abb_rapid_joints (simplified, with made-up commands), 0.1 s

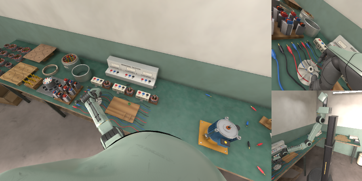R joints -56 25 63 -24 -56 40, 502 518 39, 3 1 -100, 92 39 4, 32, tips 22 21 131, 21 92 133, 8 52 89, -13 48 80. Torso joints 753. Base. Head 19 54. Camera 99 24 923, 55 19 -81, 33 -94 0
MoveAbsJ [-55.5,24.9,62.7,-24.3,-55.8,40.4], v10, fine, tool0;
g_MoveTo 31.8;
Set_thumb [21.6,21.1,131.4];
Set_index [21.1,91.9,133.4];
Set_middle [8.3,52.1,89.1];
Set_ring [-13.2,48.0,79.6];
Set_torso [753.2];
Set_base [0.0,0.0,0.0];
Set_head [19.3,54.4];

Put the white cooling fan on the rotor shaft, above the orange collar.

MoveAbsJ [-55.6,25.0,62.4,-24.4,-55.6,40.6], v20, fine, tool0;
g_MoveTo 31.6;
Set_thumb [21.5,20.9,131.5];
Set_index [21.0,92.0,133.4];
Set_middle [8.3,52.1,88.9];
Set_ring [-13.2,48.1,79.1];
Set_head [19.1,54.4];
